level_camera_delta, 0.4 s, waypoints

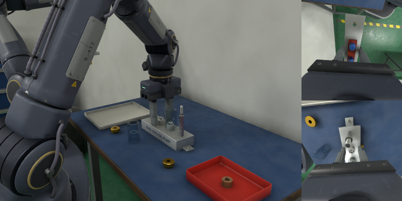R 22 320 756, 0 100 0, 84 0 54, 39. L -269 171 1135, 0 100 0, -84 0 -54, 43. Base. Camera 367, -1 33 94, 100 3 0

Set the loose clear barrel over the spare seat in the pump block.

R500487499500500500509 L500499500500500500482
